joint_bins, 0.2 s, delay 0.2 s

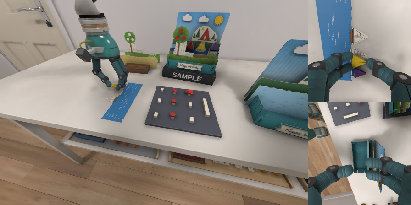R joints 102 71 -70 106 106 -96 71, 440 -216 275, 0 0 -100, 98 -20 0, 19, tips 0 -19 129, 12 17 130, -12 17 131. L joints 81 61 -81 101 85 -73 -34, 460 211 38, 0 -1 -100, 4 100 -1, 22, tips 0 20 146, 12 -19 147, -12 -19 147. Torso joints 473. Base. Head 11 43. Camera 189 16 230, 72 14 -68, 19 -98 0

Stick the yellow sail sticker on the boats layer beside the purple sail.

128 128 128 128 128 128 128 37 128 128 128 128 128 128 128 128 128 127 127 128 127 127 129 128 39 128 133 130 128 124 129 128 123 129 128 128 128 128 128 128
